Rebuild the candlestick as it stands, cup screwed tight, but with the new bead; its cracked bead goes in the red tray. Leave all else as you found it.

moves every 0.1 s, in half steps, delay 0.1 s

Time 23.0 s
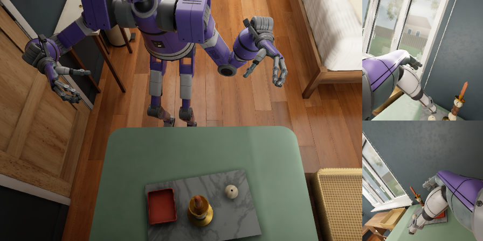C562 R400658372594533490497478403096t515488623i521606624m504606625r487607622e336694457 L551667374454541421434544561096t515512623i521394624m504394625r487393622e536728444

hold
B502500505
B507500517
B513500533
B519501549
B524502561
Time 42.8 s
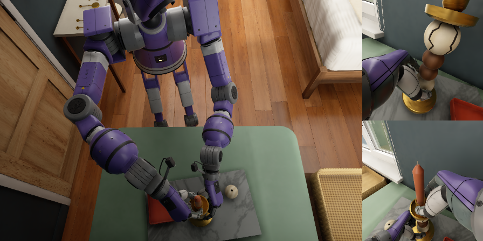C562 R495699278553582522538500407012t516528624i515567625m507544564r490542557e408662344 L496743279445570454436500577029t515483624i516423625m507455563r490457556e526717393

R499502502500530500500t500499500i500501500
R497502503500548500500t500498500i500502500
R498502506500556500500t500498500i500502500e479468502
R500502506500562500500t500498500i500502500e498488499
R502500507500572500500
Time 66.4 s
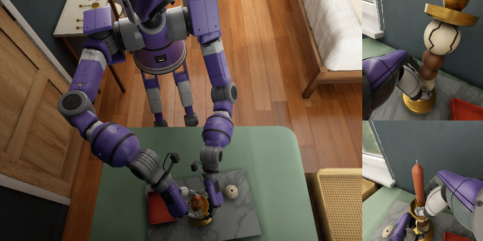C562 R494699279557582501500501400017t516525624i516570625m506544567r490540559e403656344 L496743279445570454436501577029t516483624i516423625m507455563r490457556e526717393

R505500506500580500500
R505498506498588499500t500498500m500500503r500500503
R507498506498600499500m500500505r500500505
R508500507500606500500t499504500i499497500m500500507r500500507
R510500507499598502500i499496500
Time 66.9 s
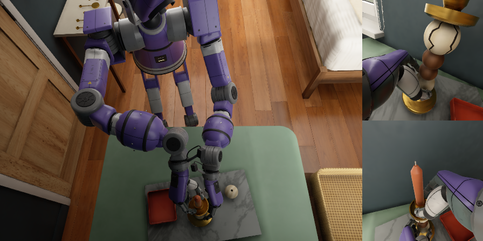C562 R495699279543581461432501426017t516524624i515570625m506543572r490540564e422654345 L496743279445570454436501577029t516483624i516423625m507455563r490457556e526717393

R509502505501584502500i500496500
R507502504501572502500t500499500i500495500
R503504503502546501500t501503499i500498499
R501504502500512500500t501509498i501493498m500500498r500500498
R497502497500472500500t502513497i502489497m500500497r500500497
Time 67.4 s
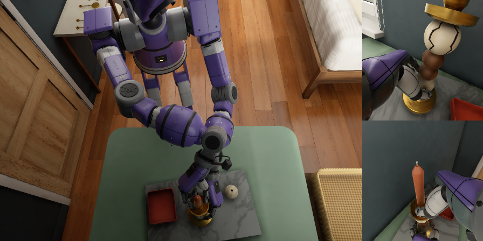C562 R495699280520582446406500467013t515527624i515567625m506544574r490540566e446656352 L496743279445570454436500577029t516483624i516423625m507455563r490457556e526717393

R493500496500442500500t501507499i501493499m500500497r500500497
R492500493500424500500t500505499i501494499m500500497r500500497
R492502491502408501500t500507498i501493498m500500497r500500497
R492502491502392501500t500509498i501492498m500500497r500500497
R494502492502396501500t500511498i501491498m500500497r500500497
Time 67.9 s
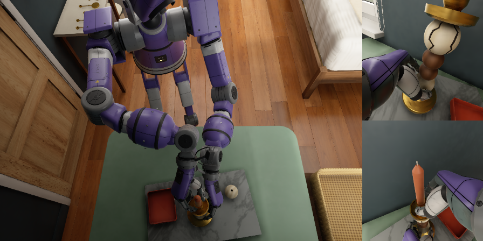C562 R495699279549582471449500414013t515527624i515566625m507544569r490540561e415654344 L496743279445570454436500577029t516483624i516423625m507455563r490457556e526717393

R496502493501406498500t500512497i501490497m500500497r500501497
R498502491501416498500t500513496i502487496m500500497
R498502491501426498500i502486496m500500497r500501498
R500500492501436498500r500501498
R501500490499440498500t499511497m500501498
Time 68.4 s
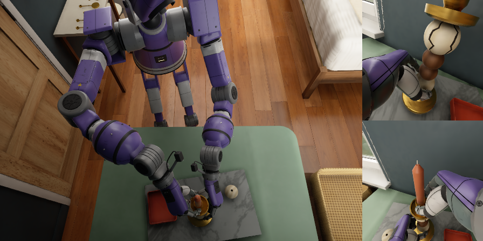C562 R495699279556582510517501401011t516529624i515567625m507544564r490542557e404657344 L496743279445570454436500577029t516483624i516423625m507455563r490457556e526717393

R502500492499448498500t499508498i501491498m500501499
R501500496499470498500t500502500i500498500m500500501r500500501 Lt499473494
R501500498500498500500t501500500i500501500
R498500501500528500500t501499500i501502500
R497502503500548500500t500499500i500502500
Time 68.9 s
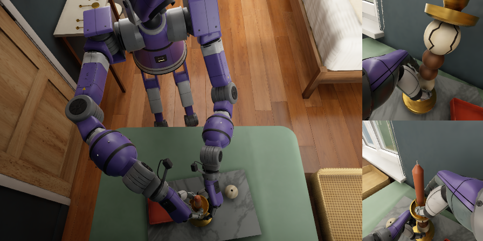C562 R494699279555582516527500404015t516527624i516569625m507544564r490542557e406660344 L496743279445570454436500577029t516483624i516423625m507455563r490457556e526717393

R498502506500556500500t500499500i500502500e480466503
R502502507502562501500e498484501
R502502507502572499500
R505500506500580500500
R507498506498592499500t500498500m500499503r500499503
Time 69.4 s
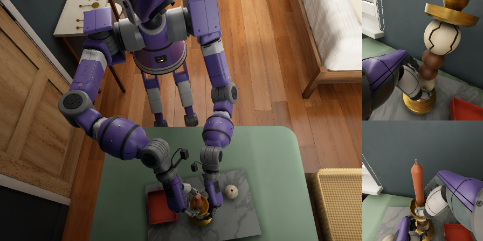C562 R494699279555582486474501403016t516526624i515570625m507544564r490542557e407655344 L496743279445570454436500577029t516483624i516423625m507455563r490457556e527717393

R508500507498604499500t500497500m500499506r500499505
R508500507500604500500t500505500i500496500m499500509r500499508
R508500507499594502500t500505500
R507502504501580502500i500496500
R505504504501566502500t500501500i499500500m500500501
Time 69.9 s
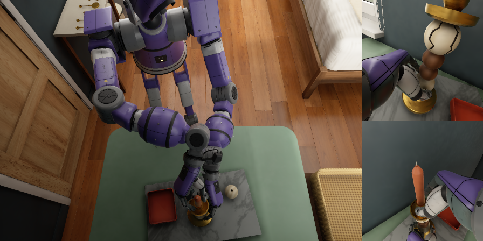C562 R495698279527581449412500453014t515526625i515568625m506543574r490540566e437655348 L496743279445570454436500577029t516483624i516423625m507455563r490457556e526717393

R503504503502536501500t501506499i500495499
R500502500500500500500t501512497i501490497m500500497r500500497
R495502496500462500500t501514496i502486496
R492502493500436500500m500500497r500500497
R492502493502420501500t501514496i502486496m500500497r500500497
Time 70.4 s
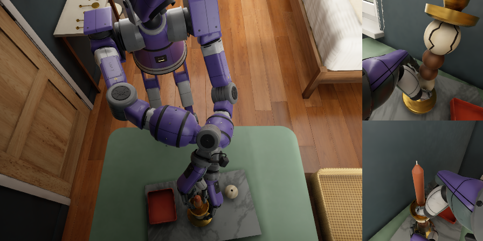C562 R495699279531582451416500446012t515528624i515566625m506544571r490541563e433655347 L496743279445570454436500577029t516483625i516423625m507455563r490457556e526717393

R492502491502404501500i502487497m500500497
R493502490502394501500m500500497r500500497
R495502490501398498500
R496502491501410498500m500500497r500501497e429502502
R498502491501418498500
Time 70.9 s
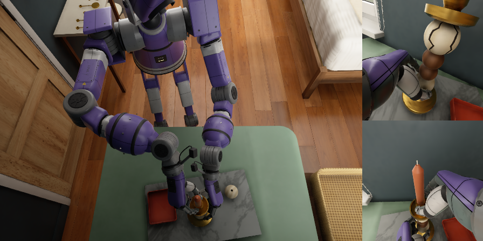C562 R495699279556582491484500401011t516528624i516566625m506544566r490541559e405654344 L496743279445570454436500577029t516483625i516423625m507455563r490457556e527717393

R500500492501430498500t500514496m500500497r500501498
R500500492501436498500
R503500490500440500500
R502500492499454498500m500501499r500501499
R501500496499476498500
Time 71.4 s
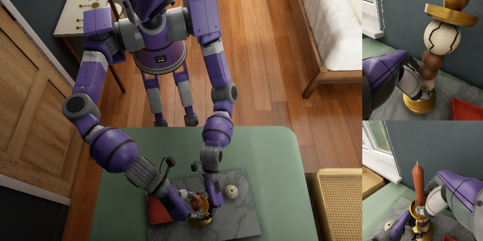C562 R495699278553582522539500408012t515528624i515566625m506544563r490542556e407661344 L496743279445570454436500577029t516483625i516423625m507455563r490457556e526717393

hold
hold
Rt500510497i501490497
R500502500500506500500t500503499i500496499
R500502500500524500500t500499500i500501500
R497502503502544501500t500499500i500501500
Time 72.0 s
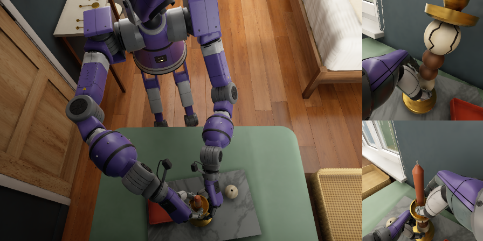C562 R495699278553582521537500407013t515528624i515567625m506545563r490543556e406660344 L496743279445570454436500577029t516483625i516423625m507455563r490457556e526717393

R498502506502556501500t500499500i500502500e478464504
R500502508500560500500t500498500i500502500e491484502
R502502507500570500500t500497500i500503500
R503500505501580498500i501502500
R507498506498588499500i500501500m500499503r500499502
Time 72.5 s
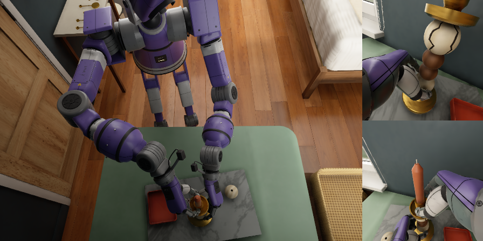C562 R494699279556582492485500401018t515524624i515571625m506545563r490543556e406655344 L496743279445570454436500577029t516483625i516423625m507455563r490457556e526717393

R508500507500602500500m500500506r500499505
R509500505500606500500t500504500i499496500m500499511r500498510
R508500507499598502500i500495500
R509500505499582502500t500504500i500494500
R505502504501568502500t500498500i500494500
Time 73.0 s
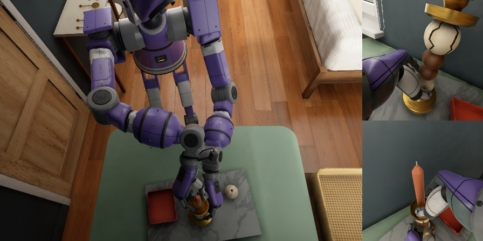C562 R495698279529581449413500451014t514526624i515568626m506543574r490540566e436655348 L496743279445570454436500577029t516483625i516423625m507455563r490457556e526717393

R503504503502542501500t501501500i500498500
R501504502502508501500t501508498i501494498m500501499r500500499
R497502497500468500500t502513497i502488496m500500497r500500497e439500474
R493500496500440500500t501513497i502485496
R492500493500422500500t501513497i502485496m500500497r500500497
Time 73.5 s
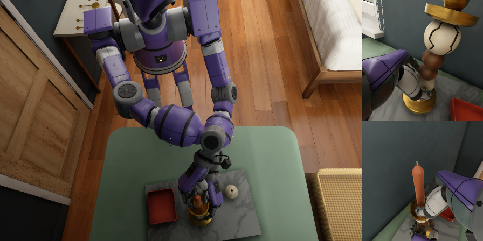C562 R495699279530582451415500448012t515527624i515565625m506543572r490540564e435656347 L496743279445570454436500577029t516483625i516423625m507455563r490457556e526717393

R492500491502406501500m500500497r500500497
R494502492502392501500i502487496m500500497r500500497
R494502492502396499500m500500497r500500497e385518495
R496502493501406498500
R498502491501414498500m500500497r500501497
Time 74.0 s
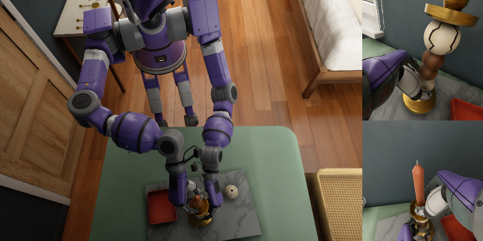C562 R495699279555583486475501403012t516528624i516566625m506544568r490541559e406657344 L496743279445570454436500577029t516483625i516423625m507455563r490457556e526717393

R500500492501426498500 Lt498474494
R500500492501432498500t499512497m500500497r500501498
R500500492499438498500t499511497r500501499
R502500494499454498500t500505499i501493499m500500499
Rt501500500i500501500m500500502r500499501
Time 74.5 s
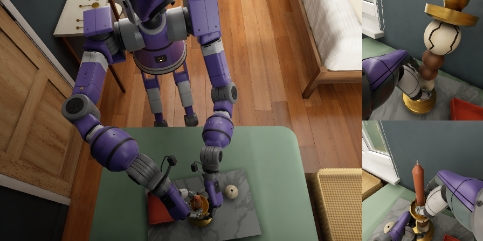C562 R495699278553582520534500406012t516528624i516566625m506544564r490542556e407663344 L496743279445570454436500577029t516483625i516423625m507455563r490457556e526717393

R500500500500510500500t501499500m500500502r500499501
R499502502502538501500t500499500i500501500
R498502506500554500500t500498500i500502500e470468502
R498502506501560498500t500497500i500503500
R500502506501568498500
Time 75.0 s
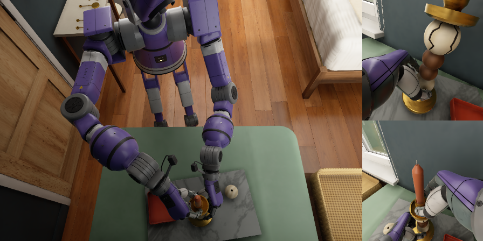C562 R494699279556582507513500401016t516526624i516570626m506544566r490541557e403658344 L496743279445570454436500577029t515483625i516423625m507455563r490457556e526717393

R503500505500576500500
R507500506500584500500t500499500m500500504r500499504
R507498506500598500500m500500506r500499506
R508500507500610500500t499503500i499496500m500500507r500499508
R510500507499602502500t499505500i499494500r500500505
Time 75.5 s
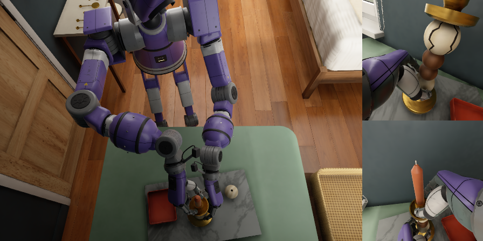C562 R494699279547582467443501418019t516523624i515571626m506543571r490540562e421655344 L496743279445570454436500577029t515483625i516423625m507455563r490457556e526717393

R509502505499586502500i500493500
R507502504501576502500t500499500i501493500
R503504505502550501500t501504499i501494498
R503504505502518501500t501511498i501491497m500500498r500500498
R498504499500480500500t502515496i502485495m500500497r500500497
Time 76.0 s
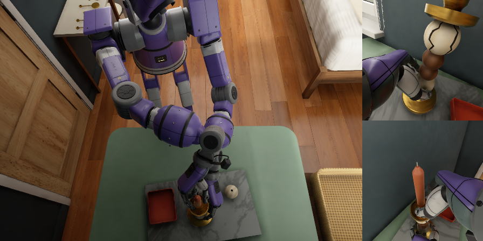C562 R495698279519582446406500467013t515526624i515565626m507543574r490540566e446657351 L496743279445570455436500577029t515483625i516423625m507455563r490457556e526717393

R495502496500448500500t501513497i502486496m500500497r500500497
R492502493502428501500t500513496i502484495m500500497r500500497
R492502493502410501500m500500497r500500497
R494502492502394501500m500500497r500500497
R494502492502396499500i502486496m500500497r500500497
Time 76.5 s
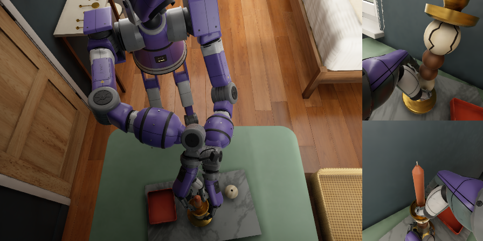C562 R495699279547582468445499416012t516527624i515565625m507544568r490540560e416655344 L496743279445570454436500577029t515483625i516423625m507455563r490457556e526717393

R496504493502404499500
R498504493502412499500m500500497r500501498e443504504
R498502493501424498500
R498502491501434498500
R499502489501438498500t499512497m500501498r500501499
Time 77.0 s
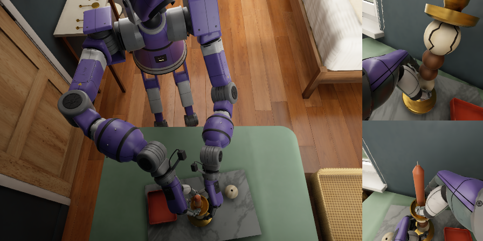C562 R495699279556582509515501401012t516528624i515566626m507544565r490541557e404657344 L496743279445570455436500577029t515483625i516423625m507455563r490457556e526717393

R500502492501446498500t500508498i502489497m500501499
R499502496499468498500t500503499i501497499m500500501
R499502498500494500500t501500500i500501500m500499501r500499501
R498502501500524500500t500499500i500501500
R499502504500546500500t500498500i500502500
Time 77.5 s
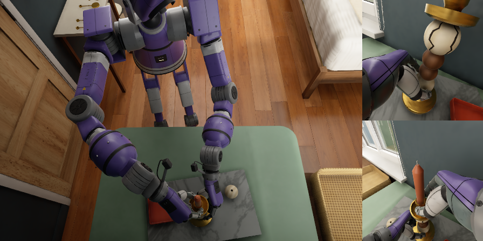C562 R495699278553582521537500407014t516527624i515567626m507544564r490541557e406660344 L496743279445570455436500577029t515483625i516423625m507455563r490457556e526717393

R498502506500556500500t500498500i500502500e477472501
R500500506502562501500t500497500i500503500e496490501
R501502504502572499500t500499500
R505498506501580498500i500502500m500500501r500500501
R507500506498590499500t500499500i500501500m500500505r500499504
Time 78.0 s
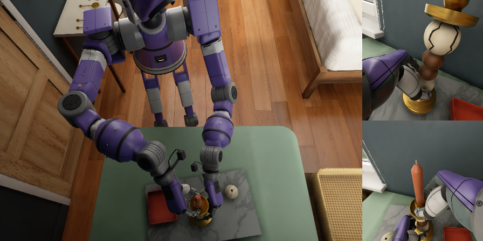C562 R494699279557582491483501401018t516524624i515571626m507544564r490541558e406656344 L496743279445570455436500577029t515483625i516423625m507455563r490457556e526717393

R508500507498604501500m500500506r500499506
R509500505499606502500t499503501i500494500m499500508r500500507
R510500507500596500500
R509500505502582501500t499504500i500493499r500500502
R505502504501568502500t500499500i500493500
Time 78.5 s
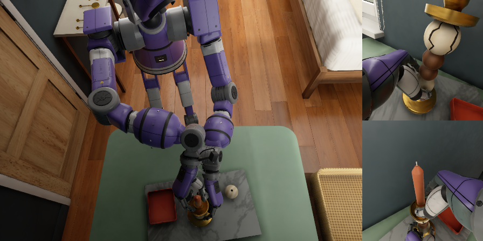C562 R495698279529581449412501452014t515526625i515567626m506543574r490540566e437656348 L496743279445570455436500577029t515483625i516423625m507455563r490457556e526717393

R505502504501540502500t501505499i501495499
R501504502502504501500t501512497i501491497m500500498r500500498
R496504499502464501500t502516496i502485495m500500497r500500497
R493502496500438500500i502484495m500500497r500500497
R491502495500420500500t500513496m500500497r500500497
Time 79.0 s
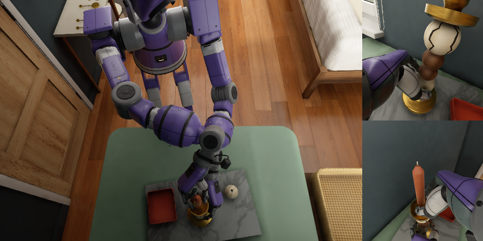C562 R495699279530582451415500447012t516527624i515565625m506544571r490540563e434656347 L496743279445570455436500577029t515483625i516423625m507455563r490457556e526717393

R492502493502404501500m500500497r500500497
R492502491502394501500t499514496i502486496m500500497r500500497
R494502492502400499500
R496504493502408499500m500500497r500501497e425504501
R498502491502418499500
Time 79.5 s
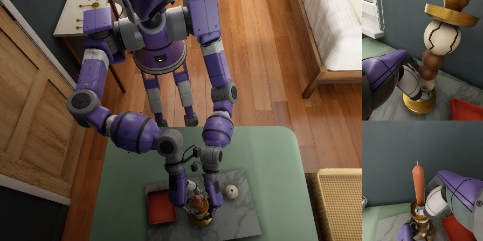C562 R495699279556582490482500402012t516528624i515566625m506544567r490541559e406655344 L496743279445570455436500577029t515483625i516423625m507455563r490457556e526717393

R498502491501426498500m500500497r500501498
R498502491501434498500
R499502489500440500500t499512497m500501498r500501499
R500500492499452498500
R499496496499476498500
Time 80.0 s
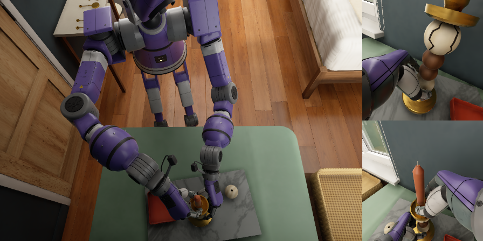C562 R495699279553582520534501406012t515528624i515566625m506544564r490542557e407661344 L496743279445570455436500577029t515483625i516423625m507455563r490457556e526717393

R499494498501492498500
R499494498
hold
hold
R499500498t500507499i501492498
